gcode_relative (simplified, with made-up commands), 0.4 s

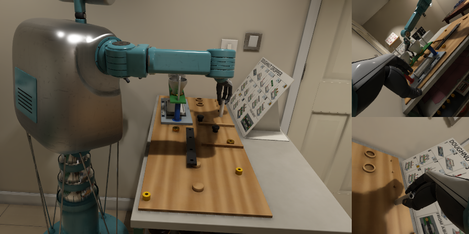R 607 -280 86, 0 0 -100, 100 0 0, 14, tips 15 31 124, 21 60 125, 4 60 126. L 388 103 142, 20 -37 -91, -44 79 -42, 54, tips 15 -12 125, 21 -81 126, 4 -82 125. Base. Camera -442 -932 532, 68 61 -41, 69 -72 7

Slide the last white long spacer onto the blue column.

T1 G91 G1 X-1.1 Y0.1 Z14.7 A0.0 B0.0 C-0.3 S0.0
T1 M100 (thumb) 1.4 6.1 -2.1
T1 M100 (index) 0.2 -3.4 -1.1
T1 M100 (middle) 0.0 -2.0 -0.7
